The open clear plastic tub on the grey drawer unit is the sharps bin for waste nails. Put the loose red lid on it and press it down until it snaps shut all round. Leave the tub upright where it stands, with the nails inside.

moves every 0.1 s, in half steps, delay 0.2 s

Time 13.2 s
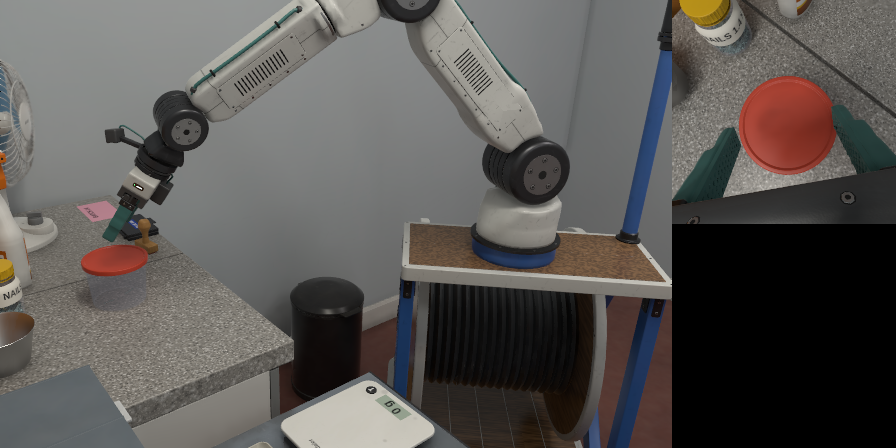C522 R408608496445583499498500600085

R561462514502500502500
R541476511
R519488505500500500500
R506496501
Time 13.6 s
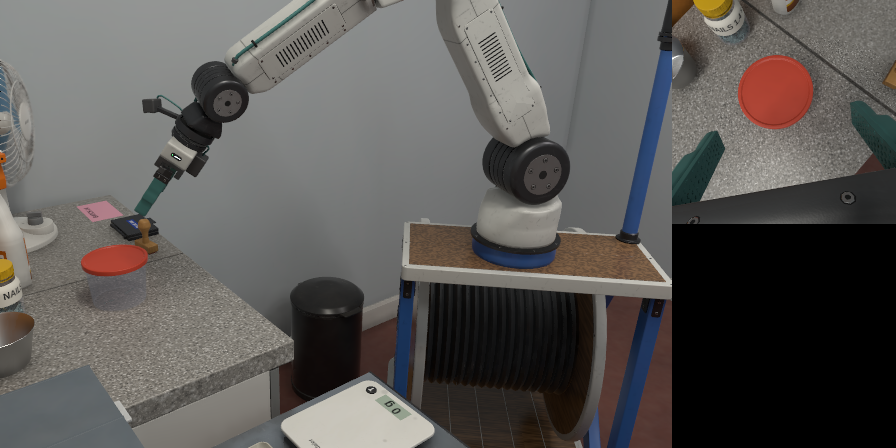C522 R422597499443582499498500600110

hold
hold
hold
hold
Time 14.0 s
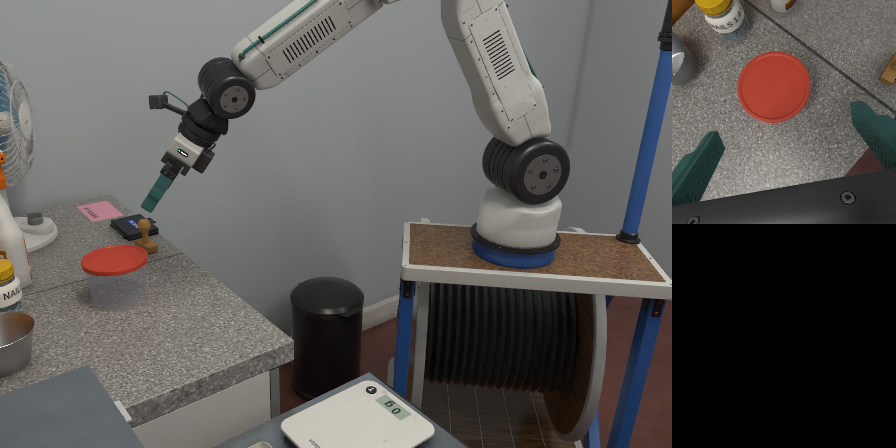C522 R424596499443582499498500600110

hold
hold
hold
hold
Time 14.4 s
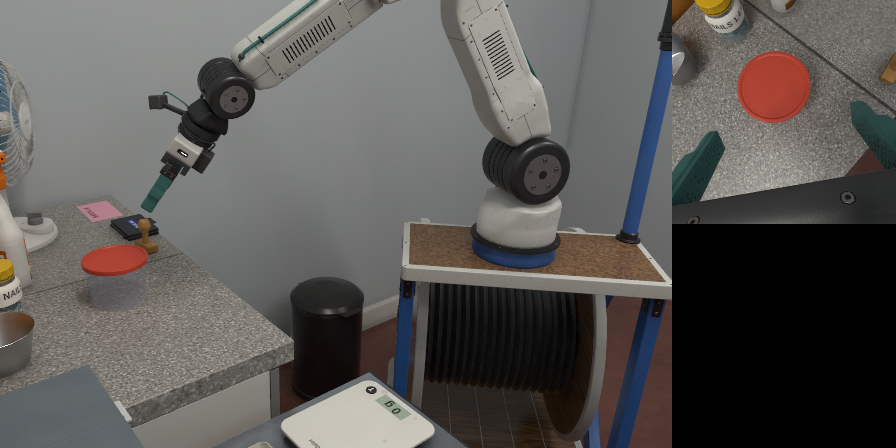C522 R424596499443582499498500600110

done
